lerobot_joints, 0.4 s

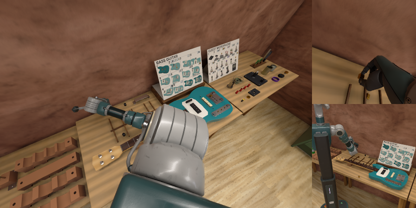R joints 13 26 -1 87 -6 -80 59, 537 -411 104, 0 -1 -100, 51 -86 1, 2, tips 15 33 124, 17 58 125, 7 44 66, -10 40 58, -21 40 53. Torso joints 857. Base. Head -74 53. Camera 74 -76 770, 16 -58 -80, -96 -27 0
{"j1.pos": 13.2, "j2.pos": 26.0, "j3.pos": -1.3, "j4.pos": 86.8, "j5.pos": -6.2, "j6.pos": -80.0, "j7.pos": 59.4, "grip.pos": 2, "thumb_x.pos": 14.9, "thumb_y.pos": 33.4, "thumb_z.pos": 124.2, "index_x.pos": 16.6, "index_y.pos": 57.5, "index_z.pos": 125.5, "middle_x.pos": 6.7, "middle_y.pos": 43.9, "middle_z.pos": 66.2, "ring_x.pos": -9.5, "ring_y.pos": 40.0, "ring_z.pos": 58.3, "little_x.pos": -21.2, "little_y.pos": 40.4, "little_z.pos": 52.9, "t1.pos": 857.1, "forward.pos": 0.0, "left.pos": 0.0, "turn_left.pos": 0.0, "pan.pos": -74.4, "tilt.pos": 52.8}

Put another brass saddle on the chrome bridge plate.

{"j1.pos": -13.1, "j2.pos": 37.4, "j3.pos": 8.7, "j4.pos": 112.3, "j5.pos": 13.6, "j6.pos": -72.1, "j7.pos": 44.2, "grip.pos": 0, "thumb_x.pos": 17.3, "thumb_y.pos": 50.4, "thumb_z.pos": 118.2, "index_x.pos": 19.0, "index_y.pos": 40.6, "index_z.pos": 118.6, "middle_x.pos": 6.8, "middle_y.pos": 45.0, "middle_z.pos": 62.5, "ring_x.pos": -10.5, "ring_y.pos": 41.7, "ring_z.pos": 56.3, "little_x.pos": -21.1, "little_y.pos": 41.3, "little_z.pos": 51.5, "t1.pos": 856.6, "forward.pos": 0.0, "left.pos": 0.0, "turn_left.pos": 0.0, "pan.pos": -74.4, "tilt.pos": 52.8}
